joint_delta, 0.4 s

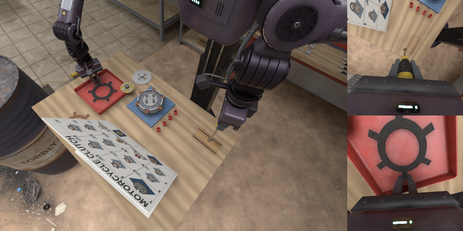R joints 78 63 -118 84 -51 -1 -143, 432 -417 858, 0 0 -100, 97 -26 0, 13. L joints 135 61 -126 133 -80 18 86, 359 246 1143, -1 1 -100, -94 -34 0, 29. Torso joints 863. Base. Camera 611 255 1539, -38 -28 -88, -65 76 4

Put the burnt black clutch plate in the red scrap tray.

R497498501498503500500487 L500500500500500501500471 B500500500
